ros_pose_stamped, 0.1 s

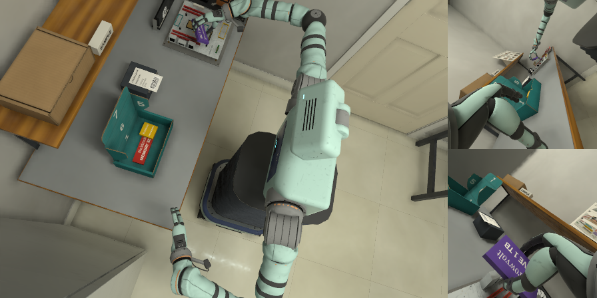R 498 -473 950, 42 30 -86, 75 43 51, 51, tips 13 6 104, 18 69 105, 4 69 105. L 345 304 952, 26 -37 -89, -40 80 -44, 81, tips 13 11 103, 18 -89 104, 4 -89 106. Base. Camera 361 353 1961, -9 -33 -94, -95 -27 19
right_pose: {position: {x: 0.4975, y: -0.4727, z: 0.9504}, orientation: {x: 0.478, y: 0.837, z: 0.242, w: 0.110}}
right_gripper: {position: 0.0508}
right_thumb: {thumb_x: 0.0129, thumb_y: 0.0057, thumb_z: 0.1043}
right_index: {index_x: 0.0176, index_y: 0.0689, index_z: 0.1051}
right_middle: {middle_x: 0.0036, middle_y: 0.0693, middle_z: 0.1051}
left_pose: {position: {x: 0.3449, y: 0.3040, z: 0.9521}, orientation: {x: -0.232, y: 0.945, z: -0.215, w: 0.084}}
left_gripper: {position: 0.0806}
left_thumb: {thumb_x: 0.0126, thumb_y: 0.0106, thumb_z: 0.1032}
left_index: {index_x: 0.0178, index_y: -0.0886, index_z: 0.1044}
left_middle: {middle_x: 0.0039, middle_y: -0.0890, middle_z: 0.1057}
base: {forward: 0.0000, left: 0.0000, turn_left: 0.000}

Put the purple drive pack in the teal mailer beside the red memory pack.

right_pose: {position: {x: 0.4976, y: -0.4748, z: 0.9495}, orientation: {x: 0.478, y: 0.837, z: 0.244, w: 0.109}}
right_gripper: {position: 0.0359}
right_thumb: {thumb_x: 0.0137, thumb_y: 0.0187, thumb_z: 0.1035}
right_index: {index_x: 0.0175, index_y: 0.0610, index_z: 0.1043}
right_middle: {middle_x: 0.0036, middle_y: 0.0646, middle_z: 0.1042}
left_pose: {position: {x: 0.3449, y: 0.3020, z: 0.9531}, orientation: {x: -0.232, y: 0.945, z: -0.214, w: 0.085}}
left_thumb: {thumb_x: 0.0124, thumb_y: 0.0104, thumb_z: 0.1031}
left_index: {index_x: 0.0178, index_y: -0.0890, index_z: 0.1045}
left_middle: {middle_x: 0.0039, middle_y: -0.0887, middle_z: 0.1058}
base: {forward: 0.0001, left: 0.0088, turn_left: -0.022}
